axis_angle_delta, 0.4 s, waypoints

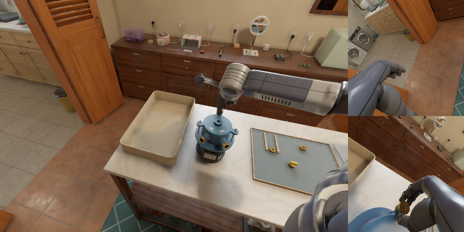R 534 -291 205, 0 0 -100, 83 -56 0, 20, tips 15 27 124, 24 62 126, 6 62 125, -10 42 56, -22 42 51. L 378 441 308, 0 0 -100, -94 -35 -1, 96, tips 15 12 123, 21 -106 124, 4 -106 125, -13 -107 122, -28 -104 102. Base. Head -12 45. Camera 97 0 643, 70 -15 -70, -21 -98 1

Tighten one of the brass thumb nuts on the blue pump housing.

right position: -0.1 0.0 0.0; rotation: 0.00 0.00 -1.00 44.9; gripper: 0.5; thumb: 0.1 0.6 -0.1; index: -0.1 -0.5 -0.1; middle: 0.0 -0.3 -0.1; ring: 0.0 0.0 0.0; little: 0.0 0.0 0.0
left position: 0.0 0.0 0.0; rotation: -0.82 0.58 -0.01 0.1
base: 0.0 0.0 0.0
